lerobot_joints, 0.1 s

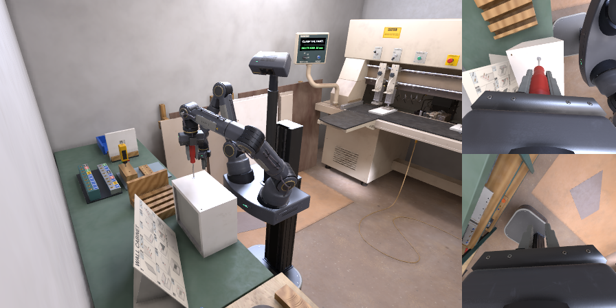R joints 69 0 5 137 -20 27 -3, 152 -419 80, -1 1 -100, -70 -71 0, 24. L joints -16 43 56 69 -43 103 -39, 406 -57 368, 0 -1 -100, -96 27 -1, 27. Torso joints 576. Base. Camera 921 1024 946, -51 -75 -43, -83 56 -1
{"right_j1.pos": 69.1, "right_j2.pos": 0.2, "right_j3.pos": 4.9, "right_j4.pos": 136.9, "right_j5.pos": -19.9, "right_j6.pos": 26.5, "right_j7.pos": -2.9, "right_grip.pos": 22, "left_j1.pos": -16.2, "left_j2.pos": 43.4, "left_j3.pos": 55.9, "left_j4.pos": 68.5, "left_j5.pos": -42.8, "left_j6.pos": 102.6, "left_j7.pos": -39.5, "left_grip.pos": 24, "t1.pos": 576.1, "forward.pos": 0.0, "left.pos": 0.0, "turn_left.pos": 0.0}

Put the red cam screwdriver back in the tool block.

{"right_j1.pos": 69.1, "right_j2.pos": 0.2, "right_j3.pos": 4.9, "right_j4.pos": 136.9, "right_j5.pos": -19.9, "right_j6.pos": 26.6, "right_j7.pos": -2.9, "right_grip.pos": 22, "left_j1.pos": -16.3, "left_j2.pos": 43.8, "left_j3.pos": 55.8, "left_j4.pos": 68.8, "left_j5.pos": -42.9, "left_j6.pos": 102.6, "left_j7.pos": -39.8, "left_grip.pos": 0, "t1.pos": 575.7, "forward.pos": 0.0, "left.pos": 0.0, "turn_left.pos": 0.0}
